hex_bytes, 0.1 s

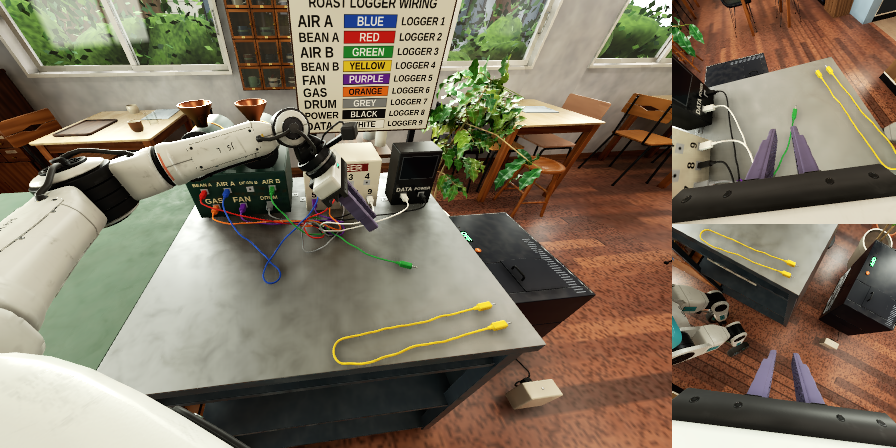R 463 280 -1, -11 97 23, 89 0 45, 29. L 78 340 417, 62 79 -1, -2 0 -100, 26. Base. Head 23 40. Camera 1302, 0 64 76, 100 0 0

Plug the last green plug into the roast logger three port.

800800800800800800C6580E81D89277C7FE8ABCC5800800800800800
